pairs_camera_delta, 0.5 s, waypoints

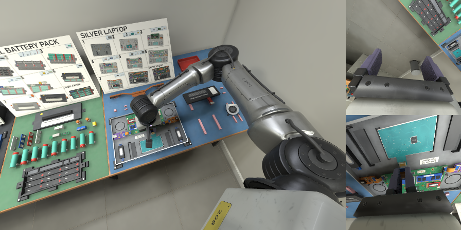R -98 61 604, 0 47 88, -95 27 -14, 12. L -531 244 185, 0 47 88, 67 -66 35, 94. Base. Head -48 62. Camera 612, 0 -47 -88

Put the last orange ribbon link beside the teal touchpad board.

R: position x=+0 y=+3 z=+6 rotation rx=+0.1 ry=-0.2 rz=-0.3 grip=-2 | L: position x=+0 y=+0 z=+0 rotation rx=+0.1 ry=+0.0 rz=+0.0 | base forward=+0 left=+0 turn_left=+0.0 | head pan=+0.1 tilt=+0.0
